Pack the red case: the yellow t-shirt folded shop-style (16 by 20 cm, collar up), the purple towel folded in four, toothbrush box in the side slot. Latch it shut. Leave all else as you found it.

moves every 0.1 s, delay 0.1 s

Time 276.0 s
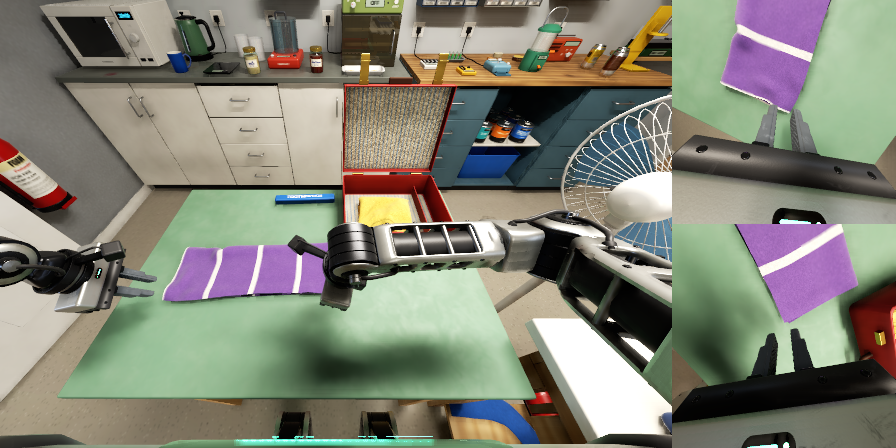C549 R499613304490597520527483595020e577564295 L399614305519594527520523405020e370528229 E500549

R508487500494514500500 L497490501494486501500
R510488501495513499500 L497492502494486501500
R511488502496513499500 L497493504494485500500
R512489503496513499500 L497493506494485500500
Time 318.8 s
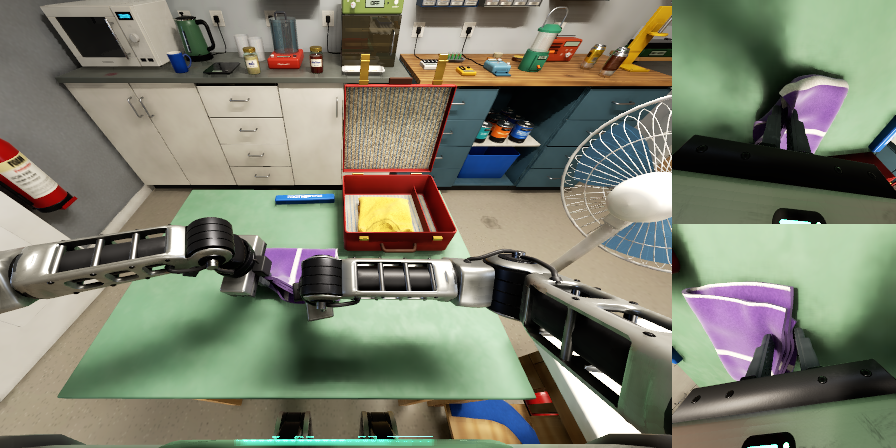C549 R486630307484594529517532407030e566579288 L459622313511597522507477597009e387558272 E500549

hold
hold
R500499499499499499507 L500502500
R500496498498499499500 L499505499
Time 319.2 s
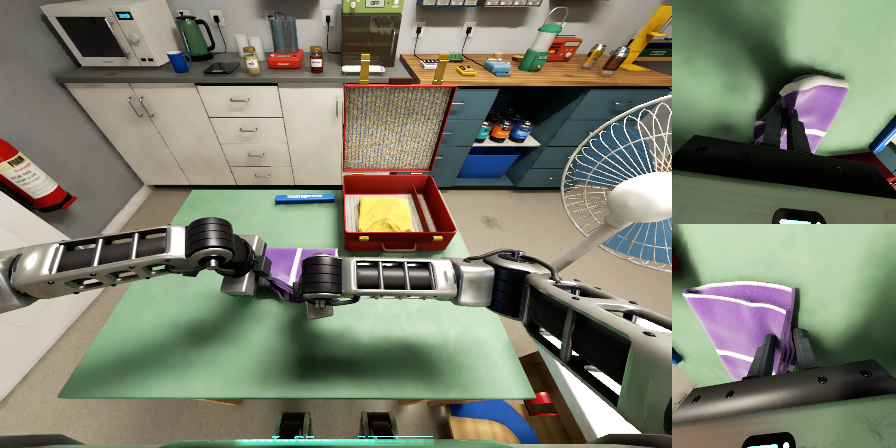C549 R486630307484594529517532407027e566579288 L459622313511597522507477597009e387558272 E500549

R500492498497498499500 L498507498
R500488496496497499500 L497507498
R501485496496498499500 L498505498
R502484497496498498500e499491508 L499504498
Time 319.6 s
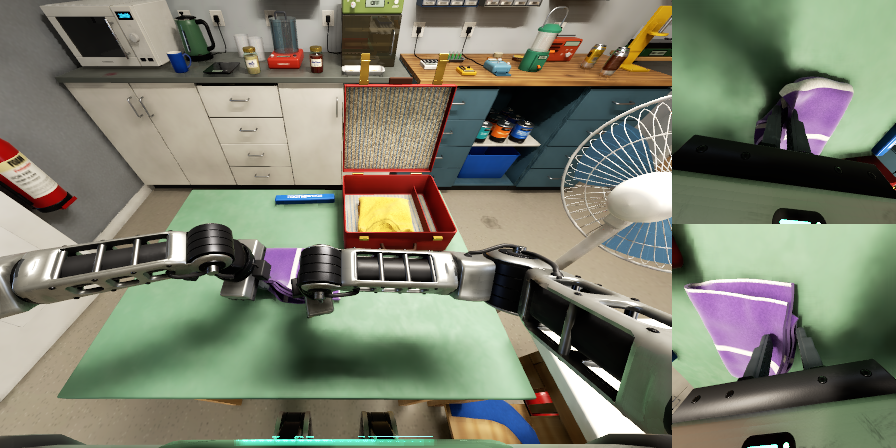C549 R486625305485596523521526406034e566577290 L458625312511597522507477597009e387559271 E500549

R502485497496498498500 L499504497
R502486497497498499500 L499503497
R502489498497498499500 L500501498
R501493499
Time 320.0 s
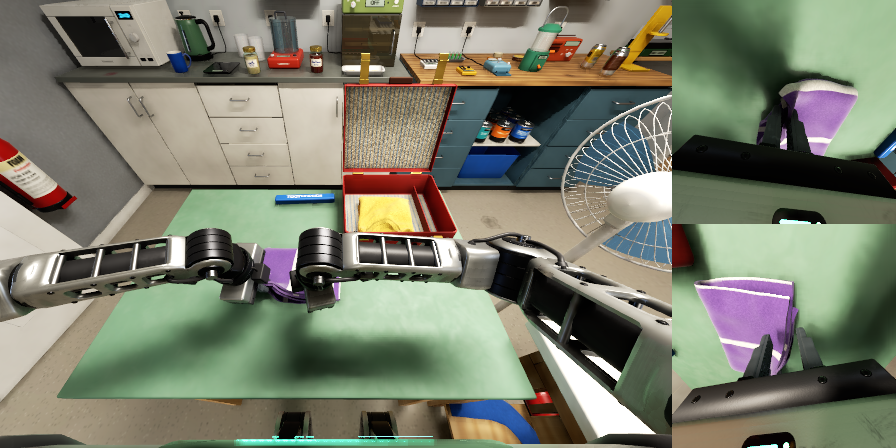C549 R487619304487597518525521405034e566574292 L458626311511597522507477597009e387559270 E500549

R500497500 L500500499
hold
hold
hold
L500500500500500500519
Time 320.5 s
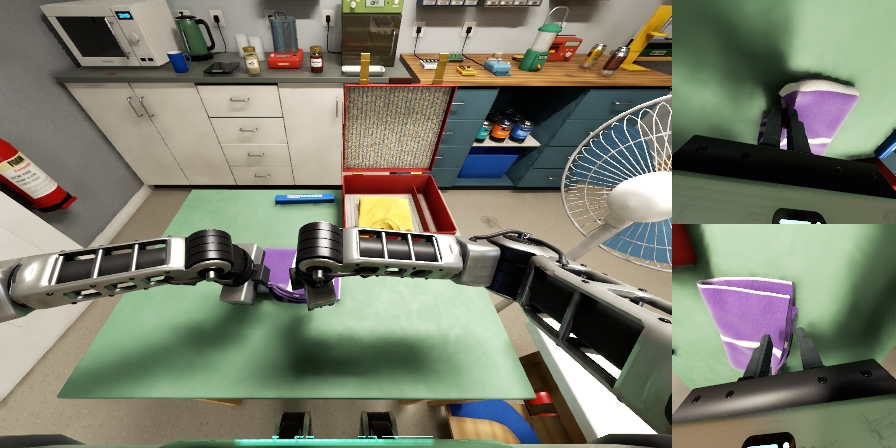C549 R487618304487598518525520405034e566574292 L458626310511597522507477597009e386559270 E500549

hold
hold
hold
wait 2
R503495500499500499500 L500500497
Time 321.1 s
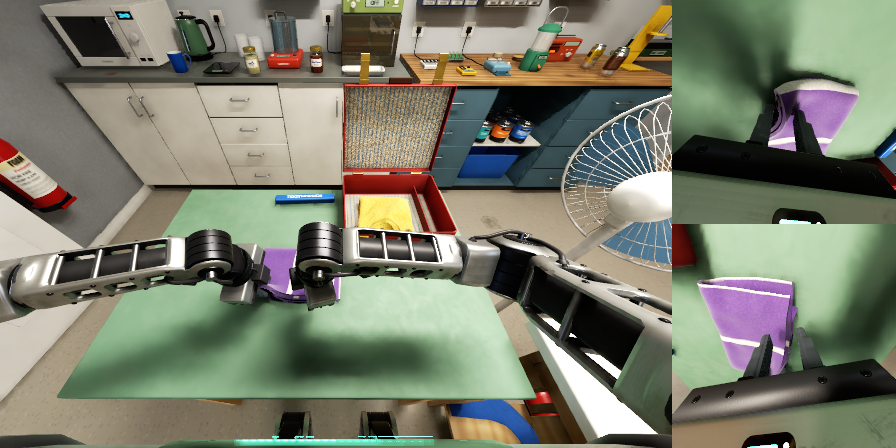C549 R487618304487598518525520405034e566574292 L458626310511597522507477597028e387559270 E500549

R507491500498499499500 L500500494
R511486501497499499500 L500500491
R514483501496499498500 L500499489
R517482501496499497500 L500499488499500501500
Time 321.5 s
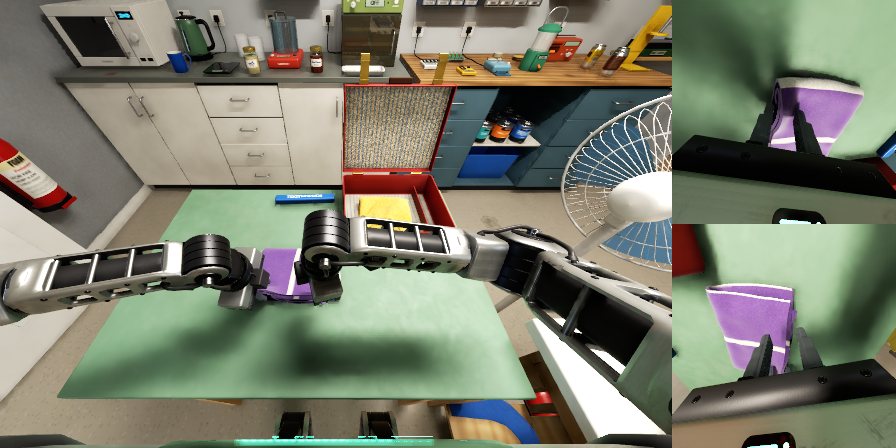C549 R490614304488598514526517405034e568572293 L458626307511597522507477597028e386559269 E500549

R520481500497499498500 L499499488498500501500
R522481500498499498500 L500497488498501501500
R524483500498500498500 L500496489498501501500
R525484500 L499495491497502501500
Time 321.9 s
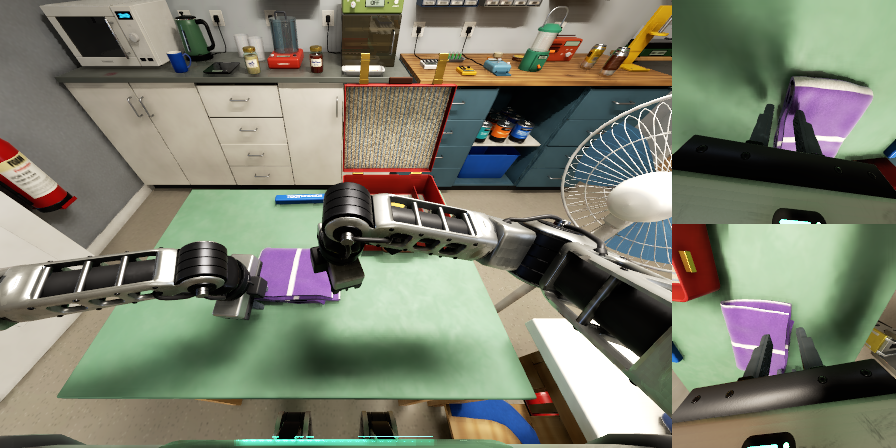C549 R500605304491599510528512405034e574568294 L458625302510598520508479598028e385559268 E500549

R526486500499500498500 L498494493497502501500
R526487501499500498500 L499492496498505502500
R527488501 L499491499498509503500e500493506
R529489501500500498500 L499488501498512503500e500490507
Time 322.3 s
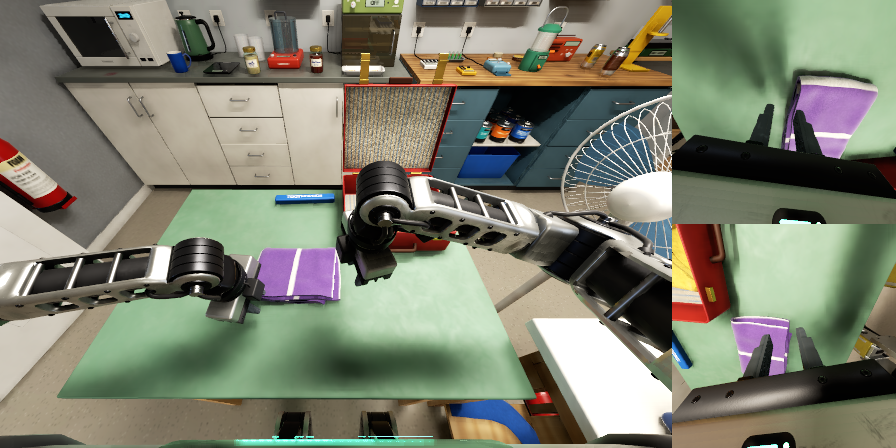C549 R513598305493599508528510405034e586563292 L457622299508599515516484597028e385557269 E500549

R530490502 L498486501498513503500e500490506
R529490502 L497486501498513503500
R529491502500501498500 L497486502497513503500
R526493502 L497487503498514503500
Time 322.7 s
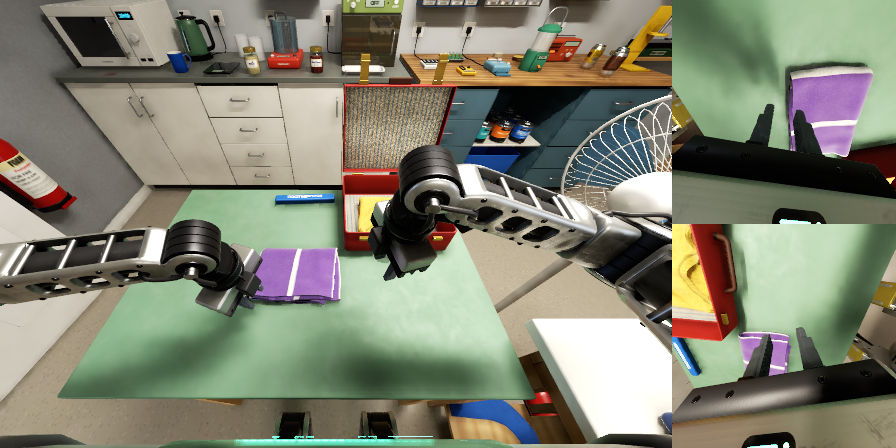C549 R526594305496600509528510404034e596559288 L456615300506599510536489592028e384553271 E500549

R523494502 L497489504499514503500
R521495501500500499500 L497491504500514503500
R519496501 L497492506501515503500
R517496502501500499500 L496493507501515502500
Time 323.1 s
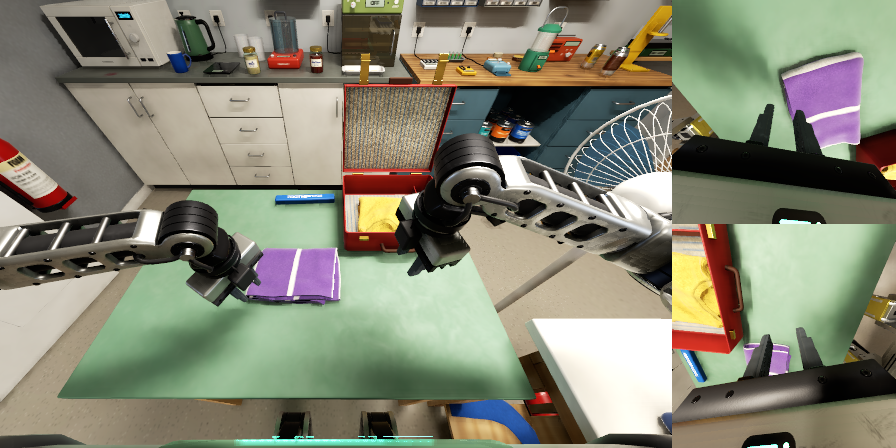C549 R535592306497600509528509404034e604556283 L454611302504600509557491582028e385550273 E500549

R516496501 L496493508501515502500
R515497500500500499500 L496493510502515502500
R515497501 L497494511502515502500
R514497502500500499500 L496495511501515502500
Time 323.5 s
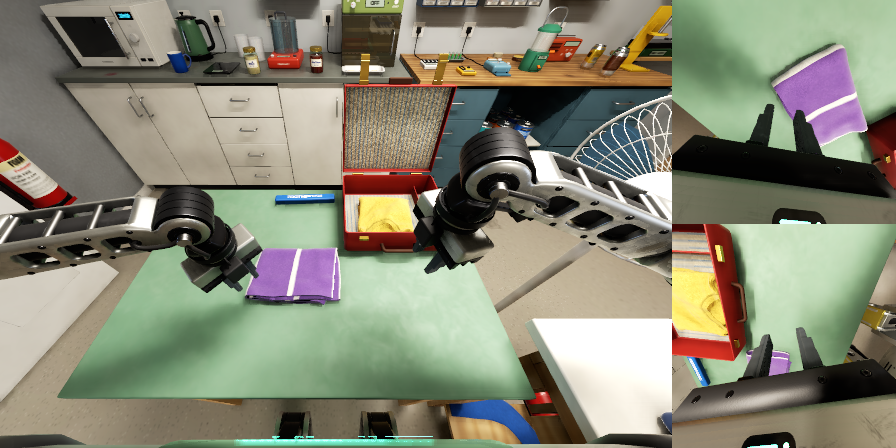C549 R542590306498600510528510404034e609554278 L453608306503599510574491566028e384548273 E500549

R513498501500500498500 L496496511501515503500
R512498501 L497497511502515503500
R512498501 L497498510502515502500
R511498501 L497498510503515500500
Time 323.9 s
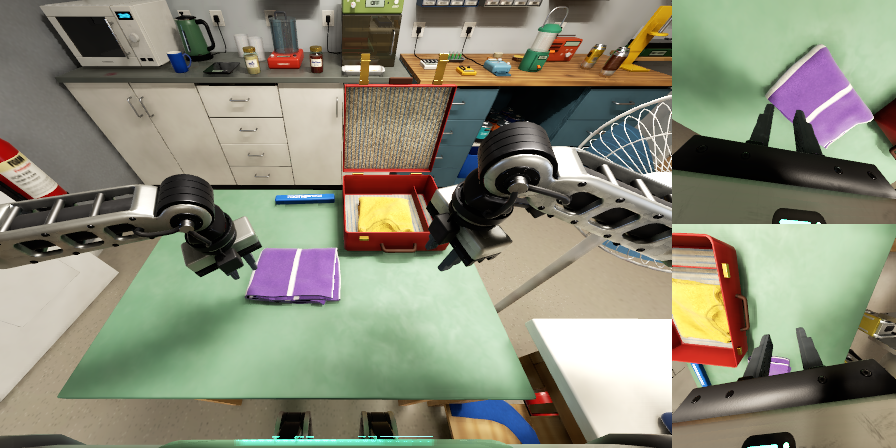C549 R547589307500600510528509404034e612552276 L451607310502599511587493549028e385547274 E500549

R510498501 L497500510503515499500
R510498501 L497502510504515499500e496495496
R510498502 L498503510504515499500
R509499502 L498503510504515498500
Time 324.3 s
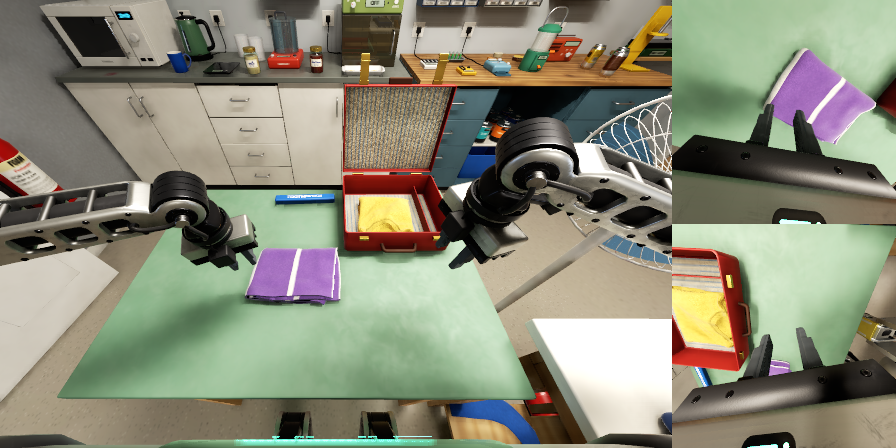C549 R552588307500600510528509404034e616550272 L450607315506598516596490525028e383545273 E500549

R508499501 L498504510504514498500
R507499501 L499505509504513498500
R506499502 L499506508503512498500
R505499501 L499505506503509498500
